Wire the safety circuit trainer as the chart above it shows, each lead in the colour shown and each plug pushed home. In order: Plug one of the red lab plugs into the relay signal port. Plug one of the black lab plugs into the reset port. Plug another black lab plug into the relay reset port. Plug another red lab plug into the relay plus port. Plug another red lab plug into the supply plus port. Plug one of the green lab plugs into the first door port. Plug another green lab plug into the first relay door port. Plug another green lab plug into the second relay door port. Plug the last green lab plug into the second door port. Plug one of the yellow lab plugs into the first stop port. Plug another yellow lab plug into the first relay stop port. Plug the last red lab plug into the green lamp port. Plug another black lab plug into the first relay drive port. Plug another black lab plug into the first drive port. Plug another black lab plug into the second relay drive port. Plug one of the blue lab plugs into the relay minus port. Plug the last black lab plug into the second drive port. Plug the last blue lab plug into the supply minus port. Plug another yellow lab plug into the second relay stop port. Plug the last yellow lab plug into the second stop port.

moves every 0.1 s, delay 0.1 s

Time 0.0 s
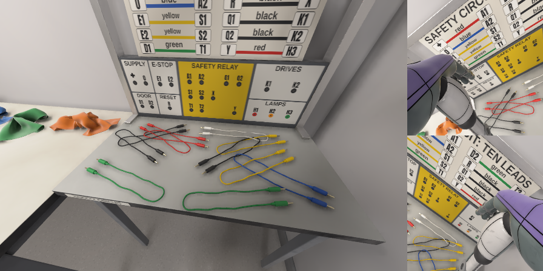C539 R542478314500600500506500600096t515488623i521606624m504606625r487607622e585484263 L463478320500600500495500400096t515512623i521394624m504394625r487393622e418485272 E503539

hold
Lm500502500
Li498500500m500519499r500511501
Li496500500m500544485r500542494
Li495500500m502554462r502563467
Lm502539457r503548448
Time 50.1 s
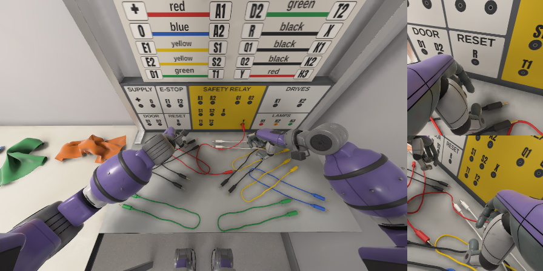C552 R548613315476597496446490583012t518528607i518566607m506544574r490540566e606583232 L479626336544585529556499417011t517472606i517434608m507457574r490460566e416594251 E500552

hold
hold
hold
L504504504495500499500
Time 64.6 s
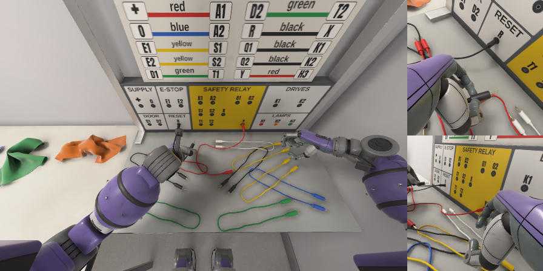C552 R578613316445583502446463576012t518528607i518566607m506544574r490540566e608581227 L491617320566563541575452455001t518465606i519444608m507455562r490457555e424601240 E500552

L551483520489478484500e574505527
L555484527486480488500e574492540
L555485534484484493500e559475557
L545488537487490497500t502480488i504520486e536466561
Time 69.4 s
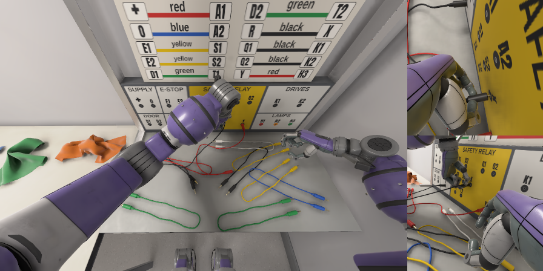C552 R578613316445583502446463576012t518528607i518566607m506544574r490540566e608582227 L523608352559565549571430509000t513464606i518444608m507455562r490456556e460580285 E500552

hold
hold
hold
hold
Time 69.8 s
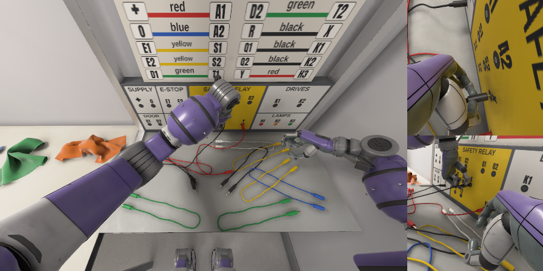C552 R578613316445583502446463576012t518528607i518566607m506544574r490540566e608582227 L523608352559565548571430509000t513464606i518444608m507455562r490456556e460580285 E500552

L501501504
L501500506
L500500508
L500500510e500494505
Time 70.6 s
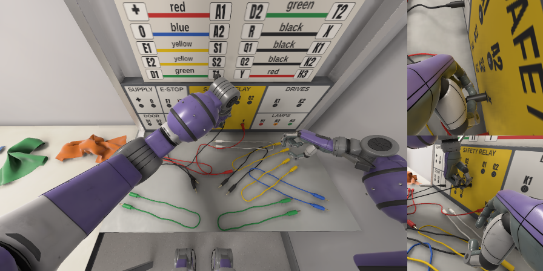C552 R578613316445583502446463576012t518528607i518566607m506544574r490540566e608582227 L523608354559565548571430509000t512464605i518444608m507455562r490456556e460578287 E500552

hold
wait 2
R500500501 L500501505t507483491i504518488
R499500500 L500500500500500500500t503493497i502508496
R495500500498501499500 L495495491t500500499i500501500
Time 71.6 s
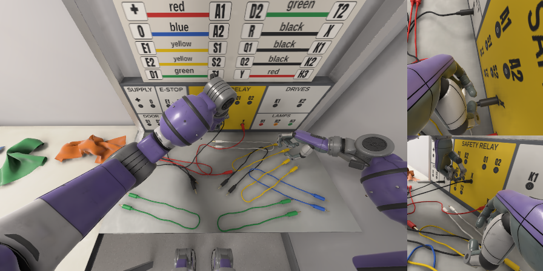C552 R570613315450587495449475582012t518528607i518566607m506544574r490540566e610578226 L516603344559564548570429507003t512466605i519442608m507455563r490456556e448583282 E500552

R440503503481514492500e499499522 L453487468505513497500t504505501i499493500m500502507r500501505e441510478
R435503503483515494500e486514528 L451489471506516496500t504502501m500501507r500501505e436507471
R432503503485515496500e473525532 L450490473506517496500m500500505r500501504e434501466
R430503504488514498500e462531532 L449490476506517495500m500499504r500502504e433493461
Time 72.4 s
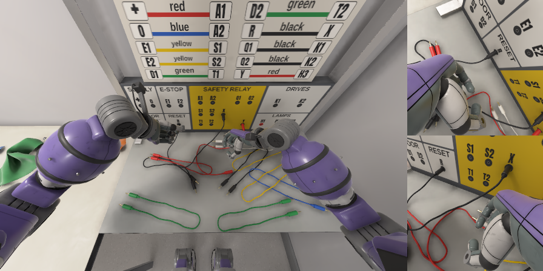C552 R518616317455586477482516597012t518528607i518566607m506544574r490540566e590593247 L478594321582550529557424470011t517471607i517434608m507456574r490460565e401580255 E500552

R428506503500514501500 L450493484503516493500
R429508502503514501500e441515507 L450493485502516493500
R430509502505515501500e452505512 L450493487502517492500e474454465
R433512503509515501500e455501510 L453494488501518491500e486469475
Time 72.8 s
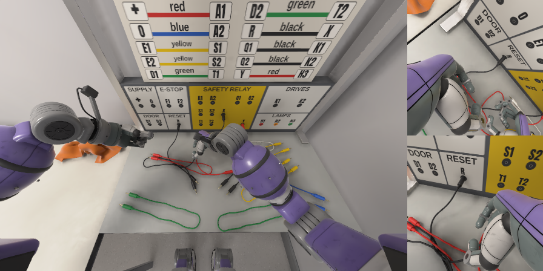C552 R483619318449585488505516599012t518528607i518566607m506544574r490540566e559602255 L455590313592539507538420454011t517471607i517434608m507456574r490460566e380557232 E500552

R435515503512515500500e447503499 L455494488500520491500e494486485
R447519501510512500500e453504491 L464495489499517493500
R462521500507507500500e469500495 L475496492499512494500
R482515500504503500500e486499499 L488498495499507497500
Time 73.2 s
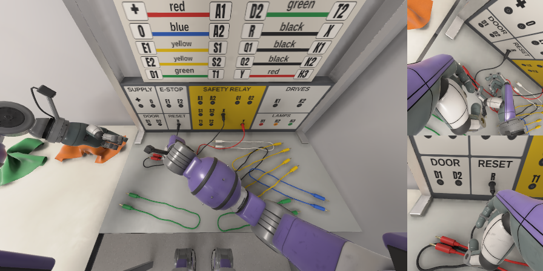C552 R458625320448585510523503597012t518528607i518566607m506544574r490540566e540602254 L437587307595528484516417447011t517471607i517434608m507456574r490460566e378554228 E500552

R496507500e497499500
L501500499500501500500
hold
hold
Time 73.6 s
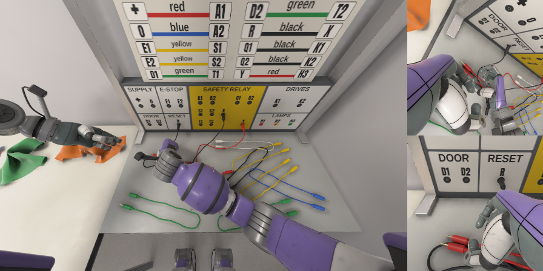C552 R455628320448585513525500597012t518528607i518566607m506544574r490540566e539602254 L435587306594526480512416447011t517471607i517434608m507456574r490460566e378554228 E500552

hold
hold
R500501501
hold
hold
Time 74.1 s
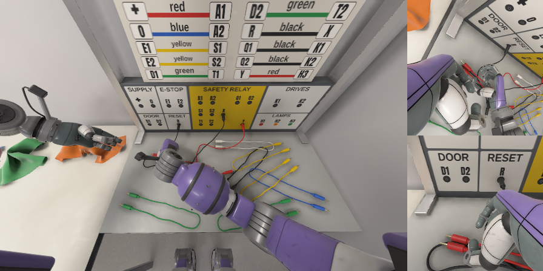C552 R455629320448585513525501597012t518528607i518566607m506544574r490540566e539602254 L435587306594526480512416447011t517471607i517434608m507456574r490460566e378554228 E500552

hold
Rt499494500i499506500
R499500501t498490501i498511500e502498507
R499499503501500499500t497486506i497515507e503496512
R499498505502500497500t497485512i498516515e501495512
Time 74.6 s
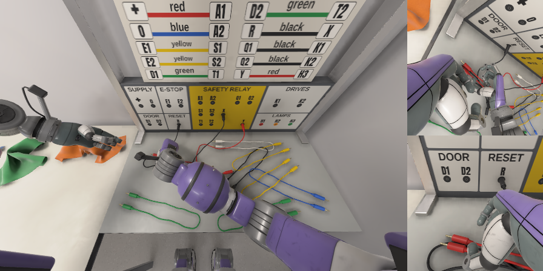C552 R455628321449585513525500597028t516518609i516577610m506544574r490540566e540601257 L435587306594526480512416447011t517471607i517434608m507456574r490460566e378554228 E500552

R498497507503500496500t499485515i499514516e498493513
R497496510504500496500t503490511e497492514
R496496511504500496500t503495505e496492514
R496496511503500496500t501499501e496492514
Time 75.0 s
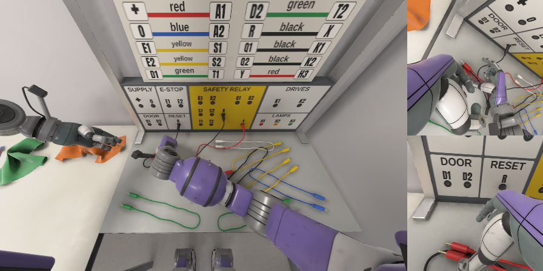C552 R454627325454587518525493597050t517503624i515592626m506544574r490540566e539598262 L435587306594526480512416447011t517471607i517434608m507456574r490460566e378554228 E500552

R497496510503500496500t500499500e496491513
R498496510504500496500t498499500e496491513
R498496508504500496500e497492511
R498498506503500497500e497493510
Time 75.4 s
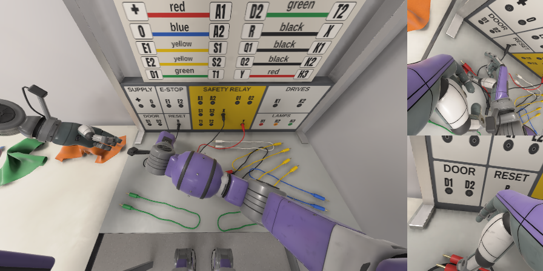C552 R453626329459588522524487596051t516502624i515591626m506544574r490540566e538595267 L435587306594526480512416447011t517471607i517434608m507456574r490460566e378554228 E500552

R498498504e499494509
Re500495507
hold
hold
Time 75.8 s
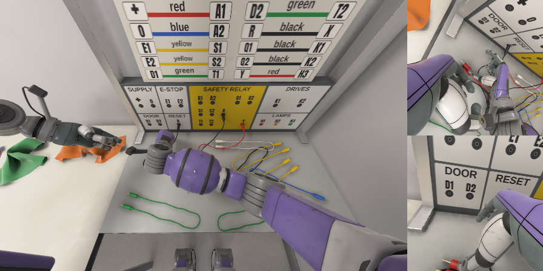C552 R452625330460589524524485596051t515502625i515591626m506544574r490540566e537592271 L435587306594526480512416447011t517471607i517434608m507456574r490460566e378554228 E500552

R500500500500500499500
hold
R500500501
R500501500
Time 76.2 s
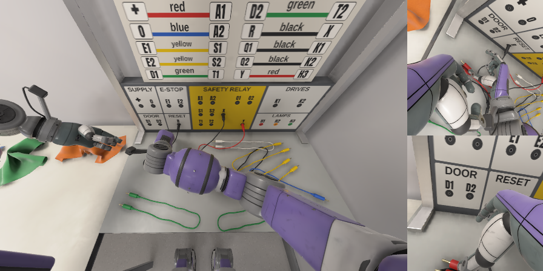C552 R452625330461589524524485596051t515502625i515591626m506544574r490540566e537592271 L435587306594526480512416447011t517471607i517434608m507456574r490460566e378554228 E500552

R500505500e501499502
R500510500e502498503
R500512500e502498503
R500512499e502498503
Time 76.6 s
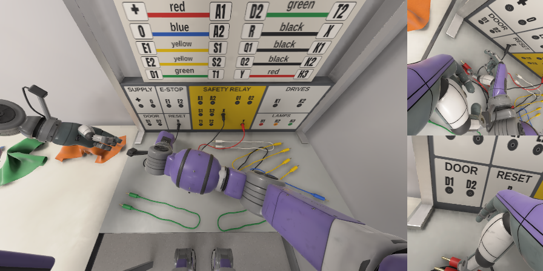C552 R452629330461589524524485596051t515502625i515591626m506544574r490540566e537592272 L435587306594526480512416447011t517471607i517434608m507456574r490460566e378554228 E500552

R500511498e502498503
R499508496e501498503
R498504492e501499502
R498502489e501499501
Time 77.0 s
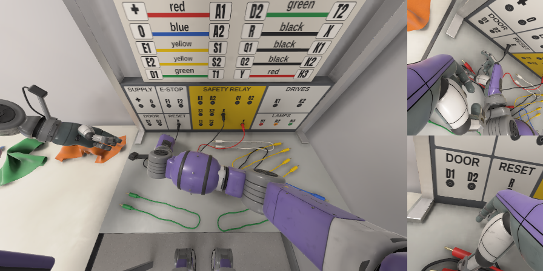C552 R452631329461589524524485596049t516503625i515591626m506544574r490540566e538591273 L435587306594526480512416447011t517471607i517434608m507456574r490460566e378554228 E500552

R497502487e500499501
R497501488e500499502
R497498490500500500500t498497499e500497504
R499494494e501495506
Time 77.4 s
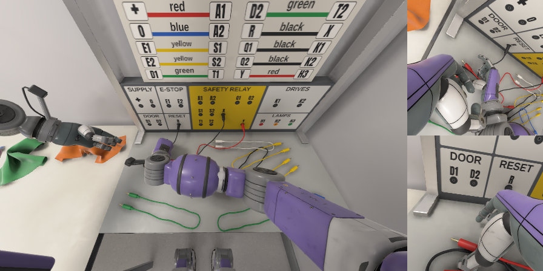C552 R451631324461589524524485596049t516504625i515591626m506544574r490540566e538590273 L435587306594526480512416447011t517471607i517434608m507456574r490460566e378554228 E500552

R500489498e501493508
R500489499t501500500e501493509
R499489500e501492509
R500491500e501493508
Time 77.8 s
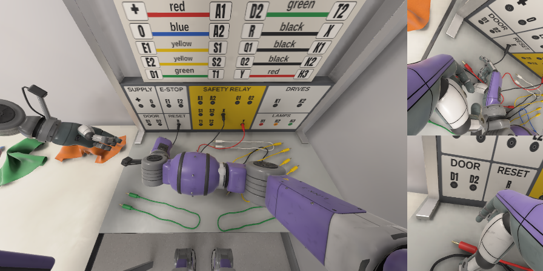C552 R451627323461589524524485596052t515501624i515591626m506544574r490540566e539587277 L435587306594526480512416447011t517471607i517434608m507456574r490460566e378554228 E500552

Rt500501500e500495505
R500499500
hold
hold
hold
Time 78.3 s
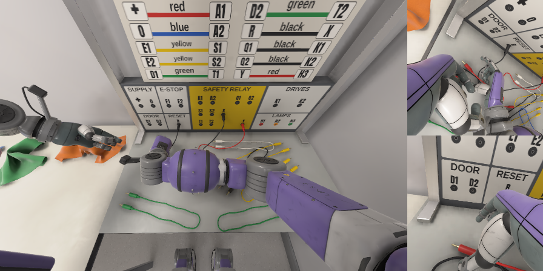C552 R451625323461589524524485596051t515502624i515591626m506544574r490540566e539586279 L435587306594526480512416447011t517471607i517434608m507456574r490460566e378554228 E500552

hold
hold
R499499499
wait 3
R500500500499500501500t500504497i500497496
R500501499t500509491i500491488
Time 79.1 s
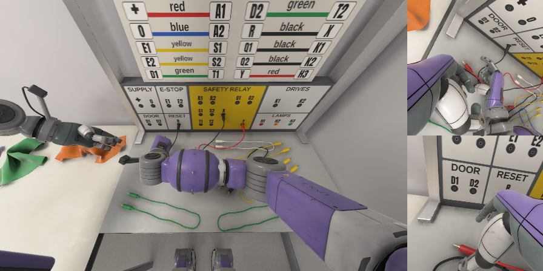C552 R450625323460589524524485596048t515503623i515590625m506544574r490540566e539586279 L435587306594526480512416447011t517471607i517434608m507456574r490460566e378554228 E500552

R502502499498500502500t500512484i501489483
R503502499498500503500t501510486i502490487
R504502499497500503500t501510492i502490494
R505503498497499503500t501510497i501490498
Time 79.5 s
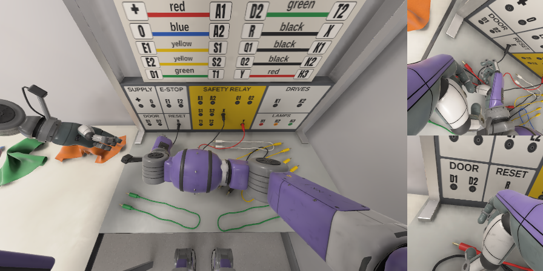C552 R451626322457588521525489596026t516518607i517575608m506544574r490540566e541586278 L435587306594526480512416447011t517471607i517434608m507456574r490460566e378554228 E500552

R505503498497499504500t501510499i500495500
R504503498497500504500i501495500
R504503499497500503500t499497499i500498499
R504502499497500503500t500503498i502490496m500500497r500500498
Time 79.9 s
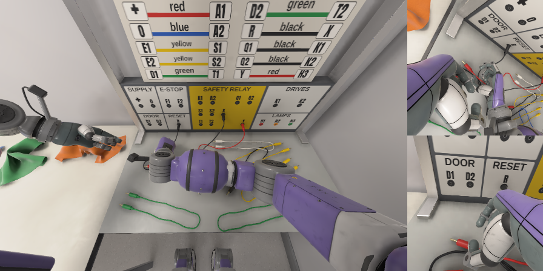C552 R453627321453587517524494597014t517527606i517568608m506544574r490540566e544587278 L435587306594526480512416447011t517471607i517434608m507456574r490460566e378554228 E500552

R504502499497500504500t500500501i500498500m500499500r500501500
R504503498497500503500t501502501m500500501r500500501
R503503499498500502500t500502500i500499501m500500501r500500501
R501501499499500502500t500501500i500501501m500500501
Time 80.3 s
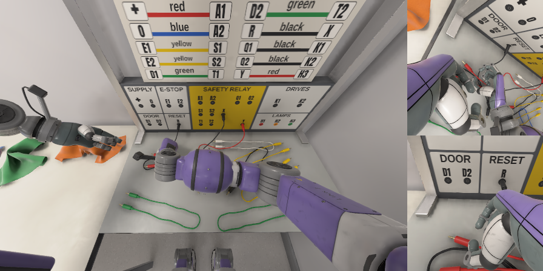C552 R454628321449585513525500597011t517528606i518564607m506543574r490540566e547588277 L435587306594526480512416447011t517471607i517434608m507456574r490460566e378554228 E500552

hold
R501500500
hold
hold
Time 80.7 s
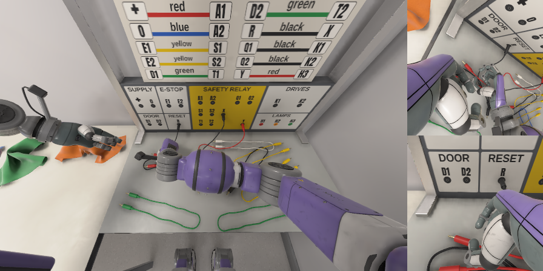C552 R455628321448584513525500597011t517528606i518565608m506543575r490540566e548589276 L435587306594526480512416447011t517471607i517434608m507456574r490460566e378554228 E500552

R495505501498504500500t500503500i500498500
R490510501496508501500t500503499i500497499m500500499
R488515501496508501500t500502500i500498500e480502495
R490518502497506501500t500502499i500497499r500500499e484501496
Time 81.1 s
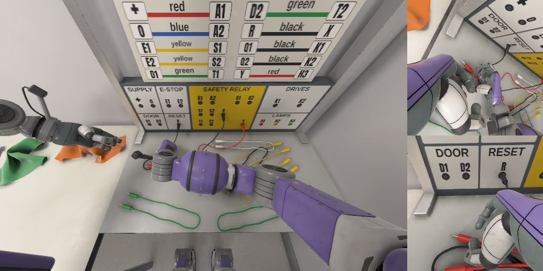C552 R452632321448584514533505594007t517531606i518563608m506543574r490540566e542590275 L435587306594526480512416447011t517471607i517434608m507456574r490460566e378554228 E500552

R494517502t501506497i501493497m500500497r500500497
R497514500t500499500i500499500m500501501r500499500
R499508499t500498501i499502501r500500501 L500500500
Rt500497502i499504502r500500502
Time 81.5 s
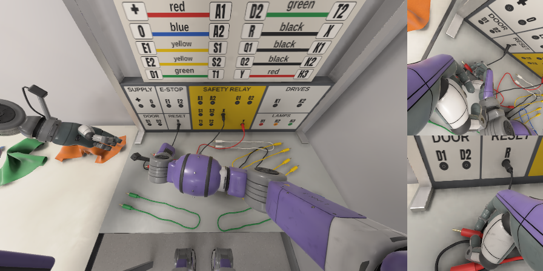C552 R450637322448584514535506594005t517532605i518561607m506544574r490540565e539590274 L435587306594526480512416447011t517471607i517434608m507456574r490460566e378554228 E500552

hold
hold
hold
Rt500503500i501497500
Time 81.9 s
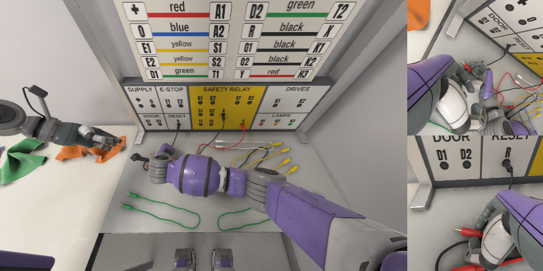C552 R450637322449585514535506594007t518531606i518563608m506544575r490540566e539590273 L435587306594526480512416447011t517471607i517434608m507456574r490460566e378554228 E500552

Rt500505500i501494500
Re501497504
Ri501494500
Rt500501498i500496497m500500499r500500499
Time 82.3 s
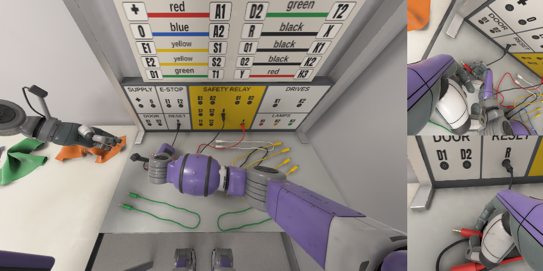C552 R450637322449585514535505594002t518535607i518559609m506544575r490540566e539590274 L435587306594526480512416447011t517471607i517434608m507456574r490460566e378554228 E500552

Rt501510494i502488493m500500497r500500497
Rt502518489i504482488
R499503500t502520488i504481487m500500497r500500497
Rt502521487m500500497r500500497
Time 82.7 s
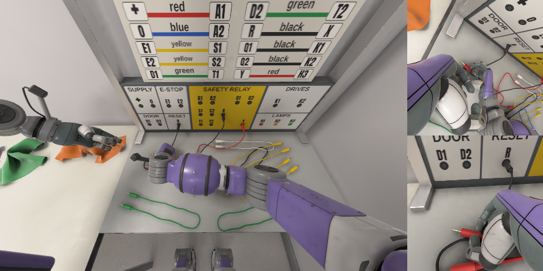C552 R450637322449585514535506594001t518535606i518557608m506544571r490541564e539589275 L435587306594526480512416447011t517471607i517434608m507456574r490460566e378554228 E500552

R499503499i504480486m500500497
Ri504480486m500500497r500500497
Rm500500497
hold
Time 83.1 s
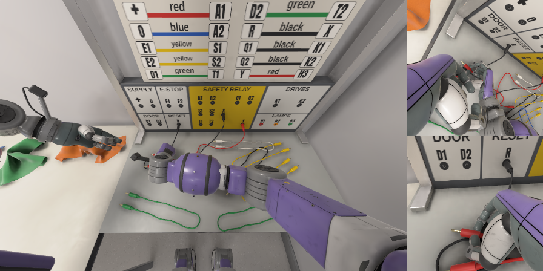C552 R450637322448585514535506594001t518535606i519557609m506544568r489541562e539589275 L435587306594526480512416447011t517471607i517434608m507456574r490460566e378554228 E500552

Rm500500497r501501497
hold
Rm500500497
Rm500501498r500501497
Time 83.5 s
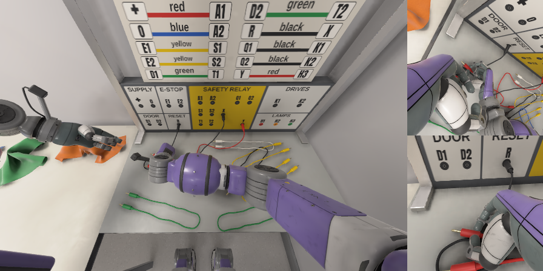C552 R450637322448584514535506594001t518535606i519557609m506544564r490543560e539589275 L435587306594526480512416447011t517471607i517434608m507456574r490460566e378554228 E500552

R500501499
R501488499
R503472500499501500500
R510458501496505502500t502519488i504481487r500500498e508491511
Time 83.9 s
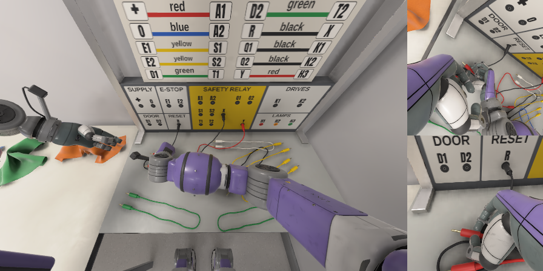C552 R450631322448585514535506593001t517535607i519557609m506545563r490544557e540589276 L435587306594526480512416447011t517471607i517434608m507456574r490460566e378554228 E500552

R518454501492510503500t502516490i503484489e509491511
R523457501487517506500t503518489i504482488e506494507
R525463501483522508500t503520487i505480486
R528469502482523510500t503521486i505480485
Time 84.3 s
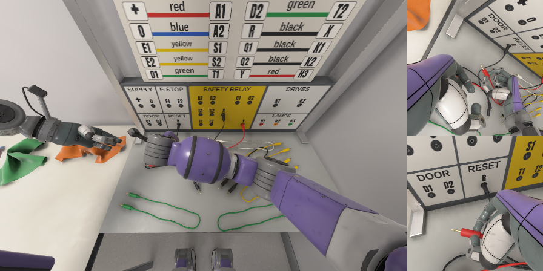C552 R459613322444582511554526580001t518535607i518556609m506545563r490544556e543586279 L435587306594526480512416447011t517471607i517434608m507456574r490460566e378554228 E500552

R530473502483523512500e507502498
R532477504484524513500e515497504
R532479505485524515500e524491509
R533480507486524517500e531491508
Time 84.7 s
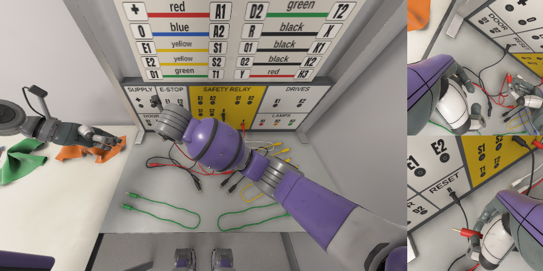C552 R470603323434574513568550554001t518535607i518556609m506545563r490544556e547586279 L435587306594526480512416447011t517471607i517434608m507456574r490460566e378554228 E500552

R533481508488524518500e528498500
R531485510490524518500e521507490
R530486513492524519500e517511485
R528488518494523520500e510515482
